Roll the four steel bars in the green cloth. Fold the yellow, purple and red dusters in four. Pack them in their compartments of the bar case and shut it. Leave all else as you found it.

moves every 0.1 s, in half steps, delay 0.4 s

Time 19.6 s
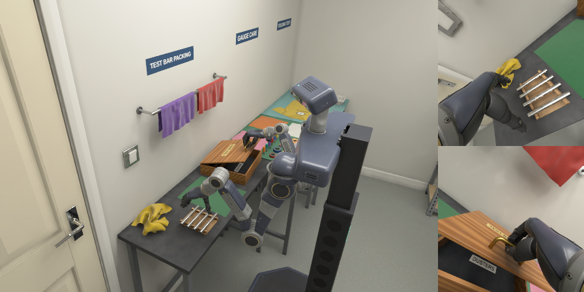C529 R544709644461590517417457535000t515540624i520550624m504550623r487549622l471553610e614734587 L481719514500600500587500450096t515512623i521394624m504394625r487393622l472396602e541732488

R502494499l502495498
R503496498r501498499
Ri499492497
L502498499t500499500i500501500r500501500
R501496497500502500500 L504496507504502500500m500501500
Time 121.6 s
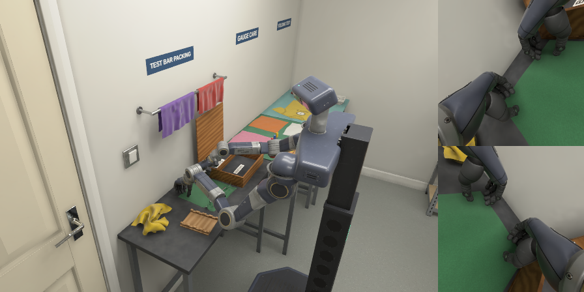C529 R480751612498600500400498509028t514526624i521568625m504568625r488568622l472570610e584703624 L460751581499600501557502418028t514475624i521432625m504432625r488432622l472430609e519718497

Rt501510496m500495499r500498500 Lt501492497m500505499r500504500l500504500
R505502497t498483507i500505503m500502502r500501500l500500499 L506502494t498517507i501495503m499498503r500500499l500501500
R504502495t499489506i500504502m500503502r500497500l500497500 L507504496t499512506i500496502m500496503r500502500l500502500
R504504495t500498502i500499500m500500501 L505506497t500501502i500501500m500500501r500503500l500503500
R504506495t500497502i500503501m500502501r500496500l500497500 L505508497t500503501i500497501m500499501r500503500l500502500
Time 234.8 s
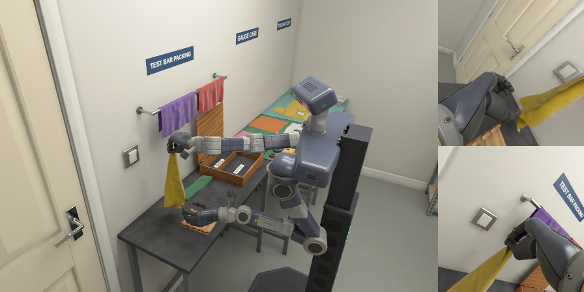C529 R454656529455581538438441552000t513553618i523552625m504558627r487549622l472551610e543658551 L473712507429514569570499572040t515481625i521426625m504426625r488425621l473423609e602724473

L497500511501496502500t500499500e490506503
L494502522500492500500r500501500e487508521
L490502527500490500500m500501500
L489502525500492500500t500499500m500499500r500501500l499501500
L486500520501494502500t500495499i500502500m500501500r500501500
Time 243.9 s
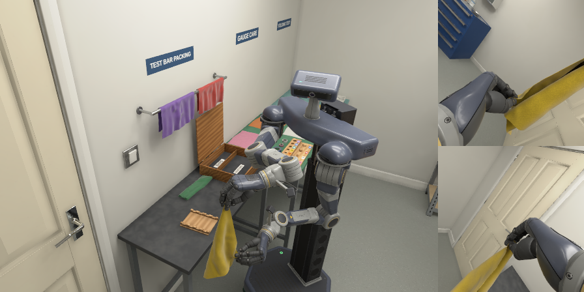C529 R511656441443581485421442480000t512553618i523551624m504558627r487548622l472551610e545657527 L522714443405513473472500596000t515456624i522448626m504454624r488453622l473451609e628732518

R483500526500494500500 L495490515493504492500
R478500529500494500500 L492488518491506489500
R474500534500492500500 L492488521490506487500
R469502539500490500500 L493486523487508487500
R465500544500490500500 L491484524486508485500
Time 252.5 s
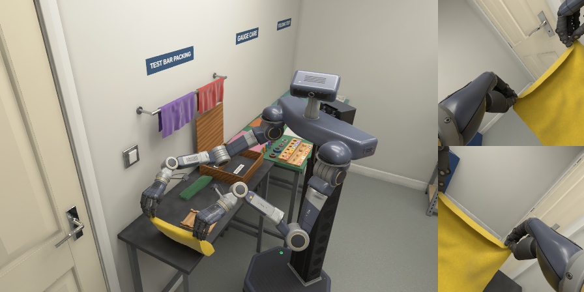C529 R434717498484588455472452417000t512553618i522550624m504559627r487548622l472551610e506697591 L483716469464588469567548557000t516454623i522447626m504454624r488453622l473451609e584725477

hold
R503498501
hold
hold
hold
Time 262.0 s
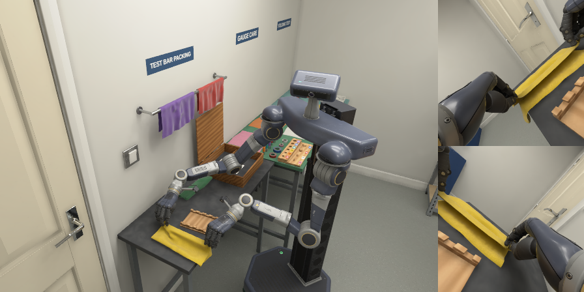C529 R444744516484585451473448419000t512553618i522550624m504559627r487548622l472551610e522717602 L494744486461585465564552557000t515453623i522447626m504454625r488453622l473451609e602734490

R507508508 L505508504
R506506506498500501500 L505508504499500503500
hold
hold
R501498502
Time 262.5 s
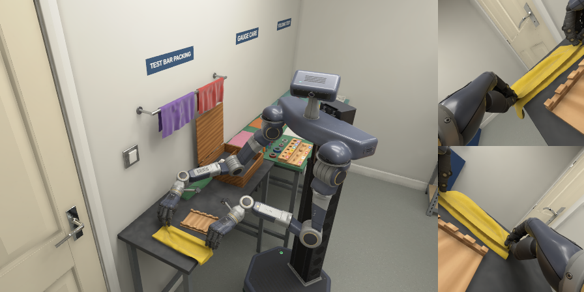C529 R446747519483584449474446420000t512553618i522550624m504559627r487548622l472551610e526720603 L495748488460584464563554556000t515453623i522447626m504454625r488453622l473451609e604734491

hold
hold
hold
hold
hold
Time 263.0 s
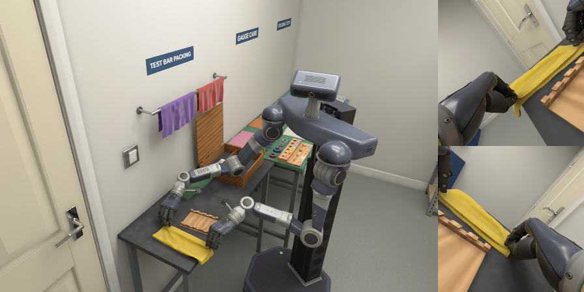C529 R446748519483584448474445420000t512553618i522550624m504559627r487548622l472551610e527721604 L495749488459584464562555556000t515453623i522447626m504454625r488453622l473451609e605734492

hold
R502496496 L499498498499500498500t505468481i496524489
R501494495t506514493i497489495m500488495r500502500l500502500 L498496497t504475486i497521490m501506496r500498500l500499500
R501494495t504497501i498500499m500495497r500508500l500505500 L498494497t501495497i498506497m500495499r500492500l499494500
R500496496t504484505i499507501m500500498r500510500l500507500 L499494498t500504501i499501498m499494500r500493500
R500496496t505477506i501513501m501504498r500508499l500509500 L498494497t499516502i499492499m499485501r500486501l500489500e492496491
R501494495499500498500t506477507i501511502m501501499r500505500l501506500 L498496497t500513503i499498499m499490502r500496500l500495500e494496490
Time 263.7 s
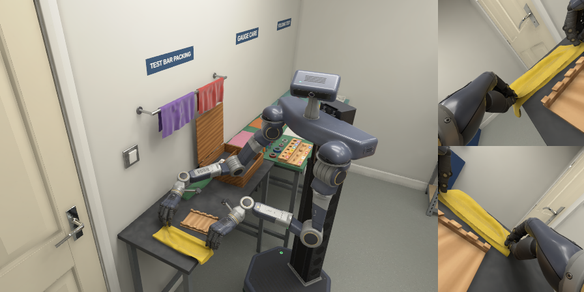C529 R446748519483584448474445420000t512553618i522550624m504559627r487548622l472551610e527721603 L495749488459584464562554556000t515453623i522447626m504454625r488453622l473451609e605734492

R501494495t504482503i500511501m501506500r500508500l500507500 L498496497t499521501i498490498m500484500r500491500l500489500
R501494495t500494500i500505500r500507501l500507500 L498496497t500510500i499493500m500492500r500493499
Rt499499500i500502500m500504500 Lt500505500i500494500m500495500l500493500
Lt500499500r500497500
R503498505t499502500 L506498503m500501500
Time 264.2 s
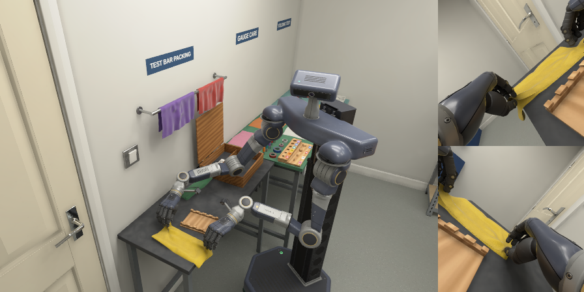C529 R446747518483584448474445421013t515533624i521561625m504561625r487559621l472561609e526720603 L494748487460584464563554556008t515464624i521441626m504441625r488441622l472441609e603733490

R506498510 L511498507
R508496514 L512498509
R506496515 L513498511
R507498517 L516496511
R508498518e505502516 L516496511
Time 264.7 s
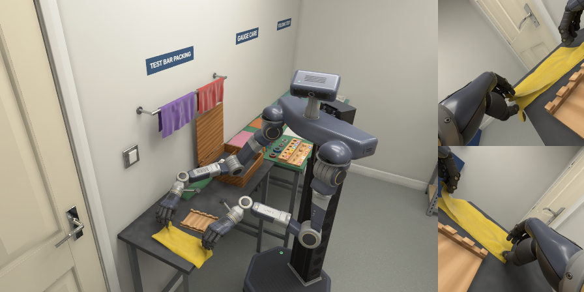C529 R445747518483584448473445421023t515528625i521566626m504566625r487566622l472568610e526720603 L494747487460584464563554556023t515472624i521434625m504434625r488434622l472432609e603734490

R509496520 L517498513
R508494518t500499500r500501500l500501500 L517498513l500499500
R507490512504502500500 L514492508500504500500
R506484506506504499500t500498500i500502500m500502500r500502500l500502500 L513488502500510500500t500502500i500498500m500498500r500498500l500498500
R506476506508504498500 L513482499501514497500
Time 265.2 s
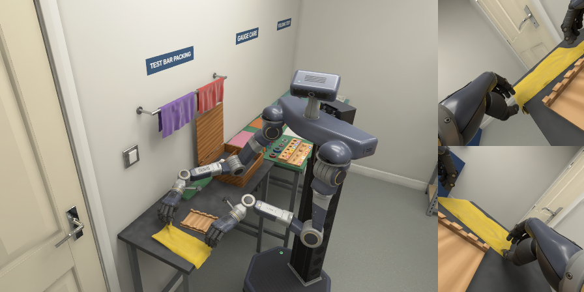C529 R447747522483584448474445421022t515528625i521566626m504566625r487566622l472568610e528721606 L497747490460584464563554556023t515472624i521434625m504434625r488434622l472432609e605734492

R507470508511506496500t500497500i500503500m500503500r500503500l500503500 L518476499501516497500t500503500i500497500m500497500r500497500l500497500
R507466508513508495500 L520472498501520497500
R508464509513510495500t500497500i500503500m500503500r500503500l500503500 L521472497502522496500t500503500i500497500m500497500r500497500l500497500
R510464508511508496500 L520472498503520498500i500498500
R507468508510506497500t501498500i500502500m500502500r500502500l500502500 L518474499502518499500i500498500m500498500r500498500l500498500
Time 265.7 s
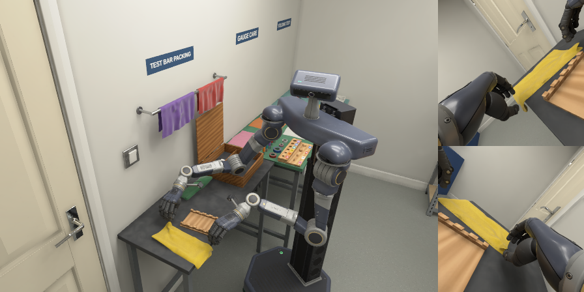C529 R448743525483586451471449419025t515527625i521567626m504567625r487567622l472569610e529721609 L500744492458585467567553552025t515474624i521433625m504433625r488432622l472431609e611735495

R506474506510506497500 L515478498502514499500
R505480504507504496500 L511484498502510499500
R503488501503502498500 L506492499500506500500
hold
hold
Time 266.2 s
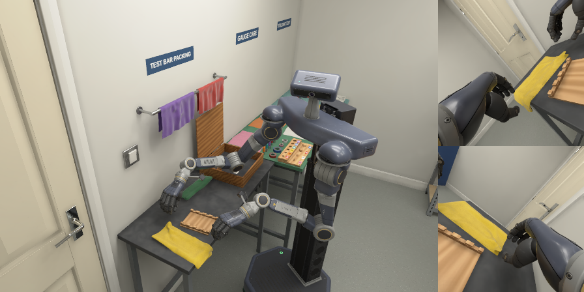C529 R450735528484591463463459417032t515523625i521571626m504571625r487571622l472573610e527719612 L505737492455586476577551540032t515477624i521429625m504429625r488429622l472427609e621735502

L503498501
R503498501i500501500 L503500501t501501500m500499500r500499500l500499500
R506494503500502500500 L502502496501504502500
R510488508t500499500m500501500r500501500l501501500 L504504491500510504500t500502500i500498500m500498500r500499500l500498500
R512482512500502500500 L505506485498516508500r500499500l500499500
R514478515500504500500t500498500i500502500m500502500r500502500l500502500 L504510484499520510500t500503500i500498500m500498500r500498500l500498500
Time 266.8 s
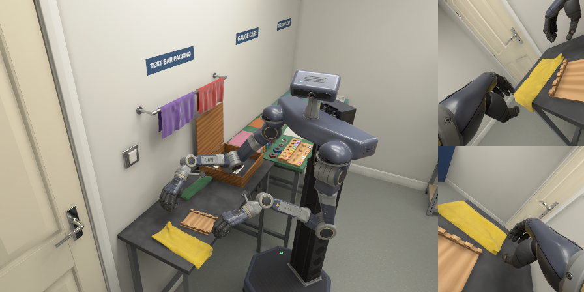C529 R450732529484593466461463416034t515523625i521571626m504571625r487572622l472574610e525718612 L506735492455587479579550536033t515477624i521429625m504429625r488428622l472426609e623735504

R516474519500506500500 L503512482499522510500t500502500
R516472519500506500500t500498500m500502500r500502500l500502500 L502512480498524513500t500503500i500498500m500498500r500498500l500498500
R516470519500504500500t500498500 L501512478496524514500
R518472519500504500500t500498500i500502500m500502500r500502500l500502500e505500516 L501514478498524513500t500502500i500497500m500498500r500498500l500498500
R517472520500506500500 L498516480498524513500i500498500r500498500l500498500
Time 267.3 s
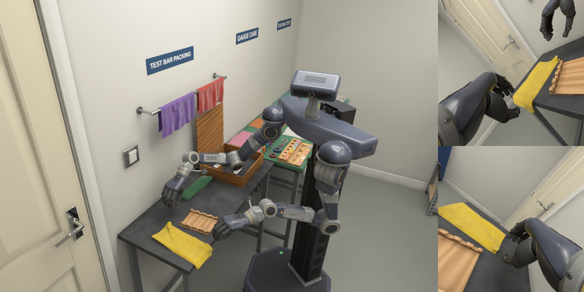C529 R452728532484593467458463417037t515521625i521573626m504573625r487573622l473575610e527719614 L506737489447584485580555525038t515480624i521427625m504426625r488426622l472424609e628734510

R516472519t500498500m500502500r500502500l500502500 L496514481498524513500t500502500i500498500m500498500r500497500l500497500
R517472518500504500500 L496514481500524512500r500498500
R518472519500506500500t500498500i500502500m500502500r500502500l500502500 L494514482500526512500t500503500i500498500m500498500r500498500l500498500
R517470520500506500500m500501500 L491516484501526513500
R517470520500504500500t500498500m500502500r500502500l500502500 L490516483504524514500t500502500i500498500m500498500r500498500l500498500
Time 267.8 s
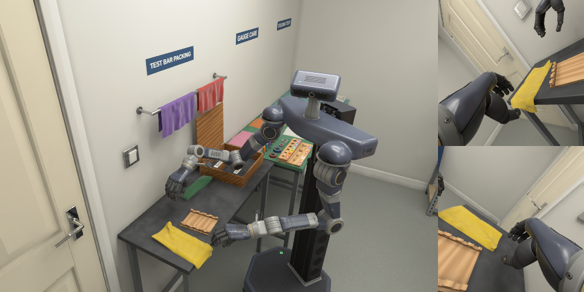C529 R456721537482593467454462420041t515519625i521575626m504575625r487576622l472578610e529720617 L505741484436577496577564506043t515482624i521423625m504424625r487423622l473421609e630733510

R517472520500504500500m500501500 L487516482504524514500
R516472519500506500500t500498500i500502500m500502500l500502500 L485518483503526512500t500502500i500498500m500498500r500498500l500498500
R516474516500506500500m500501500r500501500 L484520484503526512500
R515474517 L483520487504524511500t500502500i500498500m500498500r500498500l500499500
R513480513502502499500t500499500 L481520488504524511500l500499500
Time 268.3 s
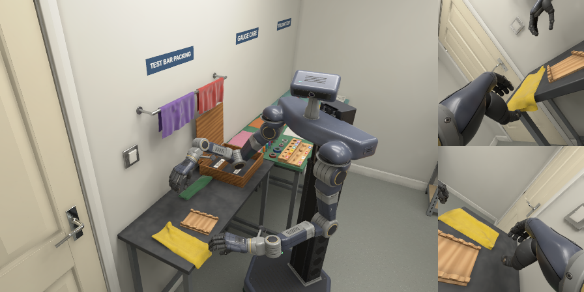C529 R460713543480593468450462422046t515516625i521577626m504578625r487578622l472580610e531720619 L503746480429569513568573490049t515485624i521421625m504421625r487420622l473418609e623735507

R511484510501502502500 L479520492503524512500t500502500i500498500m500498500r500498500l500499500
R506492506500502500500 L479520496503524512500i500499500r500499500e436488466
L478520502503520510500
R502498499500500500500 L471518510502512503500
L467514515500504500500
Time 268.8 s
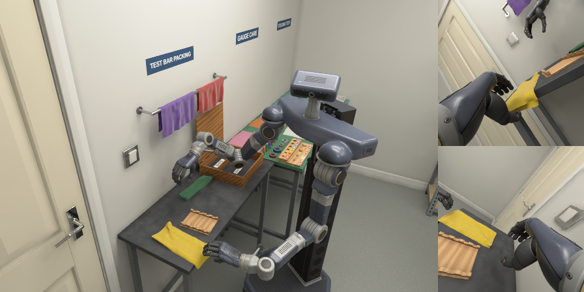C529 R464707547479593469447463424049t515515625i522579626m504579625r487579622l472582610e531719621 L497751477426559532555581478054t515487624i521419625m504419625r487418622l473416609e609735499

R503498501 L471504517
L479496515
L489496509
hold
hold
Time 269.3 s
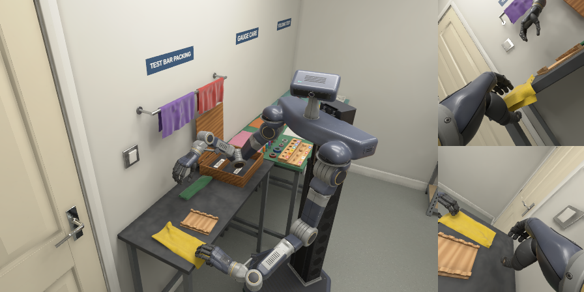C529 R464706547478593469447462424049t515515625i522579626m504579625r487579622l472582610e531719621 L488755479427554542547584473056t514489624i521418625m504418625r487417622l473415609e595732492

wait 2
L498496501
L496494500
L497494499499502503500
L502492499t501498500i500501500m500501500r500503500l500503500
L508490498500500500500t501499500r500501500l500501500
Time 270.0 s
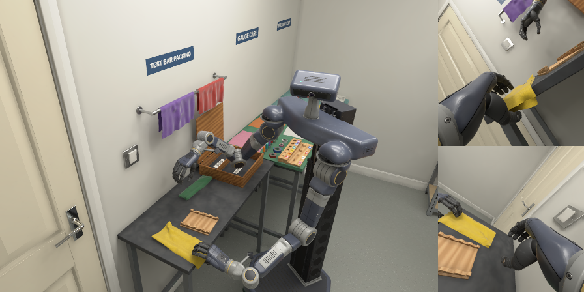C529 R464706547479593469447462424049t515515625i522579626m504579625r487579622l472582610e531719621 L487755480427555542548584473056t514489624i521418625m504418625r487417622l473415609e595732492

L511490496r500503500l500503500
L511490496t500495500i500503500m500502500r500505500l500504500
L510488494t500498500i500502500r500501500l500501500
L510488494t500493500i500504500m500502500r500504500l500503500
L510488497t500501500i500501500r500499500l500500499
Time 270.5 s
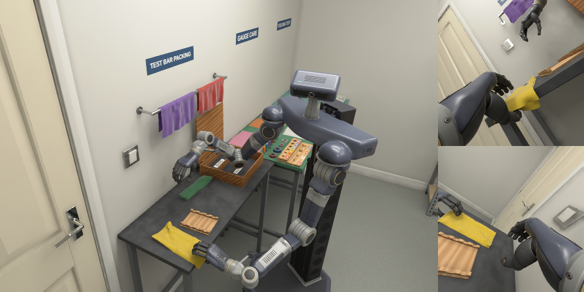C529 R464706547479593469447462424049t515515625i522579626m504579625r487579622l472582610e531719621 L487753480427554542547584472054t515488624i521419625m504418625r487419622l473417609e594732491

L508488498t500501500m500502500l500499500
L506488499t499500500i500502500m500503500r500501500l499500500
L503488501t500494500i500503500m500501500r500505500l500505500
L500488500t500497500m500503500r500503500l500503500
L498488501t501493499i500504499m500503499r500505500l500505500
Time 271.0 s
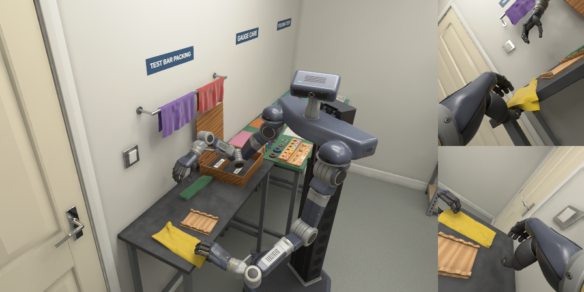C529 R464706547479593469447462424049t515515625i522579626m504579625r487579622l472582610e531719621 L489750479427554542547584473047t515484624i521422625m504421625r487422622l473421609e596732492

L497490502t501484497i500509499m500506499r500505500l500504500
L498492504t500498500i500501500m500501500r500504500
L498492504t500491499i500505500m500504500r500503500l500503500
L496494505t499506502i500500501m500502501r500499500l499500500
L496496505t500497500i500502500m500501500r500502500l500503500
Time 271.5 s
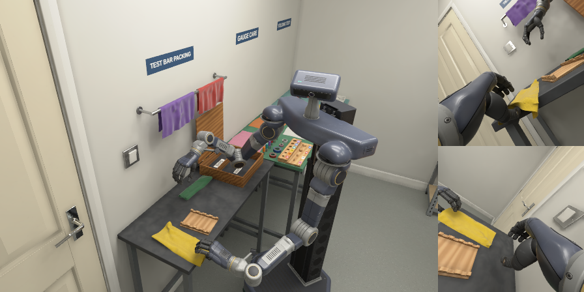C529 R464706547479593469447462424049t515515625i522579626m504579625r487579622l472582610e531719621 L489748478427554542547584473037t515478624i521427625m504425625r487427622l472425609e596733492

L498498504t500504501m500502500r500499500l501500500
Lr500500499l501500500
L500498500t500503500r500499500l500499500
hold
hold
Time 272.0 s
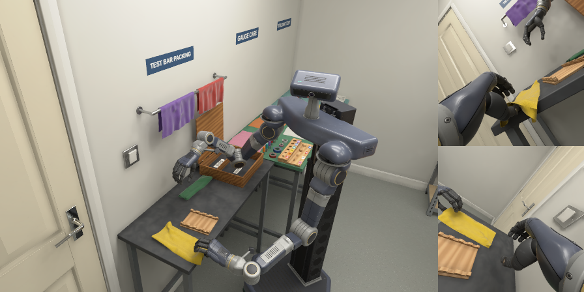C529 R464706547479593469447462424049t515515625i522579626m504579625r487579622l472582610e531719621 L487746479427554542547584473028t515473624i521431625m504429625r487431622l472429609e596732492

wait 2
L503502501t500497500i500502500m500503500r500503500l500503500
L504504500t500493499m500502500r500506500l500505500
L504504500t500498500m500503500r500503500l500503500
L504504500t500497500i500503500m500505500r500505500l500505500
L506506499i500503500r500505500l500505500
L506506499t500497500i500507500m500505500r500505500l500505500
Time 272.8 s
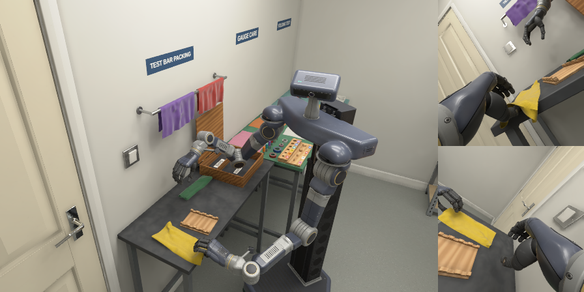C529 R464706547479593469447462424049t515515625i522579626m504579625r487579622l472582610e531719621 L487746480427554542547584473028t515475624i521432625m504431625r487430622l473429609e596732492

L505504497t500497500i500503500m500505500r500505500l500505500
L505504497t500497500i500504500m500505500r500505500l500505500
Lt500497500i500504500m500505500r500506500l500505500
L504504500t500497500m500505500r500506500l500505500
Lt499497500i500504500m500505500r500506500l500505500
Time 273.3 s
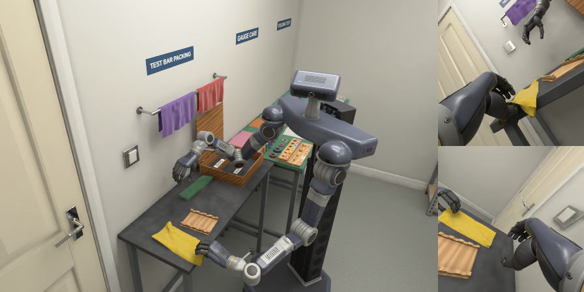C529 R464706547479593469447462424049t515515625i522579626m504579625r487579622l472582610e531719621 L488748479427554542547584473018t515470624i521437625m504438625r487439622l473437609e596732492

Lt499496500i500504500m500505500r500506500l500505500
Li500504500m500505500r500506500l500505500
Lt500496500i500504500m500505500l500505500
Lt500496500i500505500m500505500
Lt500495500i500505500
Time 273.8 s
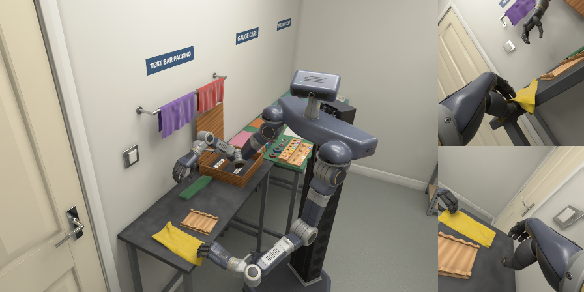C529 R464706547479593469447462424049t515515625i522579626m504579625r487579622l472582610e531719621 L489750479427554542547584473006t515465624i521443625m504446625r487447622l473444609e596732492

Lt500494500i500506499
Lt500492499i500506498
Lt501491498m501503498
Lt503477491i498513495m501508496
Lt505465482i497520491m502512493
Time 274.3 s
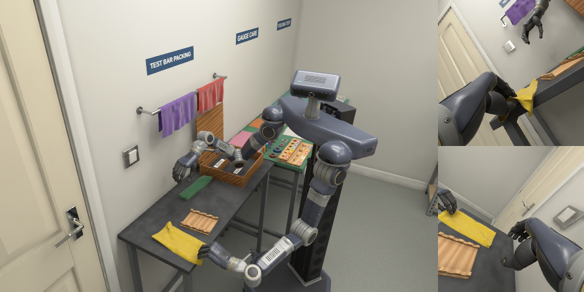C529 R464706547479593469447462424049t515515625i522579626m504579625r487579622l472582610e531719621 L489750479427554542547584473000t515463625i521447626m503451626r487453622l473451609e596732492

Lt506459476i496524488m502514492
L503496501499498498500t506460477i497524488m503512493
L501488502497498495500
L498480504496496493500
L493472504494494490500
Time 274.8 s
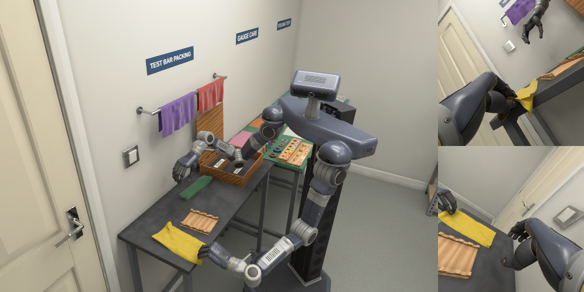C529 R464706547479593469447462424049t515515625i522579626m504579625r487579622l472582610e531719621 L489750479427554542547584473000t514460625i521449626m502452626r487453622l473451609e596732492

L492466507492494486500
L492462507493490483500
L493460509492488482500
L492458510491486480500
L492460510492486482500
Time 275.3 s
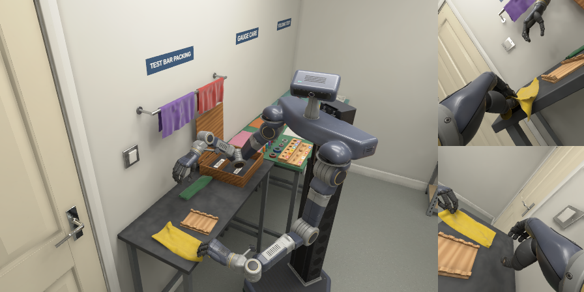C529 R464706547479593469447462424049t515515625i522579626m504579625r487579622l472582610e531719621 L488746479430560538553580471000t514458624i522448626m503451626r487453622l473451609e598733493

L493464509493488483500
L495470508494488485500
L494476506495490487500
L498482504497494490500
L501490502
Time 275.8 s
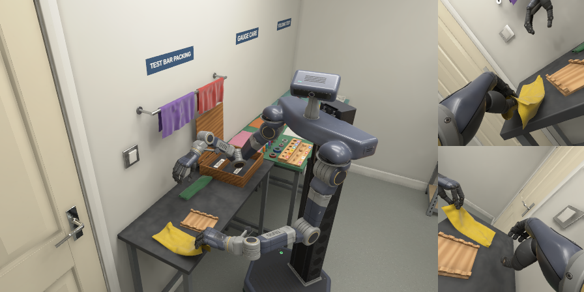C529 R464706547479593469447462424049t515515625i522579626m504579625r487579622l472582610e531719621 L485736481438574525569567472000t514458624i522448626m502451626r487453622l473451609e599733494

hold
hold
hold
hold
hold
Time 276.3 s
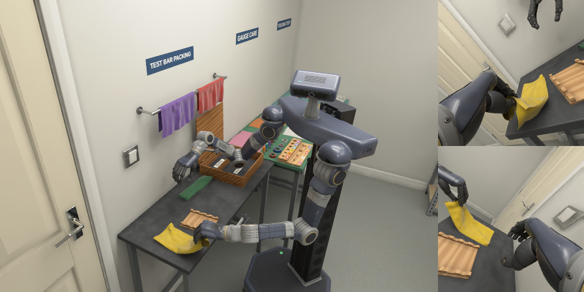C529 R464706547479593469447462424049t515515625i522579626m504579625r487579622l472582610e531719621 L484731482445581518577558475000t514458624i522448626m502451626r487453622l473451609e597733494

hold
hold
hold
hold
hold
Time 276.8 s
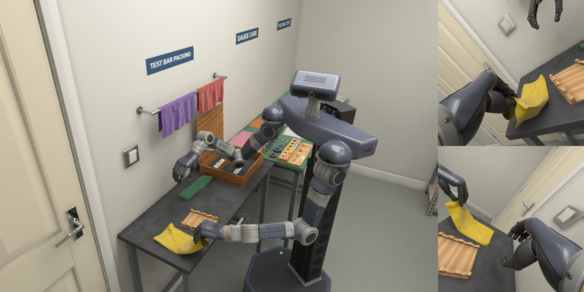C529 R464706547479593469447462424049t515515625i522579626m504579625r487579622l472582610e531719621 L484731482444581518577558475000t514458624i522448626m502451626r487453622l473451609e597733494

hold
hold
hold
hold
hold
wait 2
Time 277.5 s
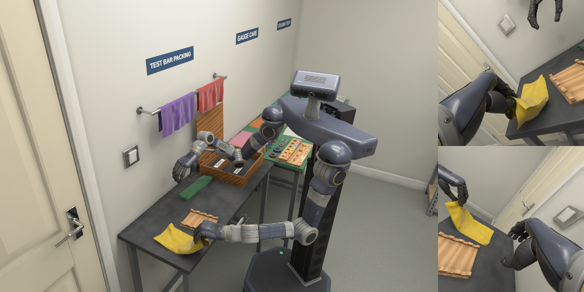C529 R464706547479593469447462424049t515515625i522579626m504579625r487579622l472582610e531719621 L484731482444581518577558475000t514458624i522448626m502451626r487453622l473451609e597733494

hold
hold
hold
hold
hold
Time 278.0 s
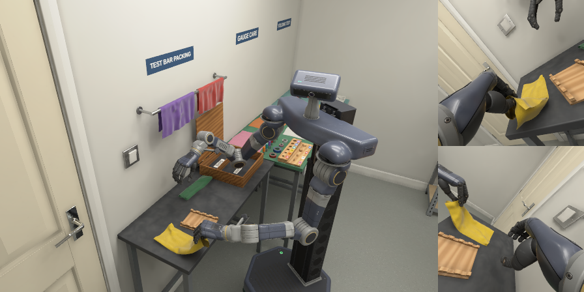C529 R464706547479593469447462424049t515515625i522579626m504579625r487579622l472582610e531719621 L484731482444581518577558475000t514458624i522448626m502451626r487453622l473451609e597733494

hold
hold
hold
hold
hold
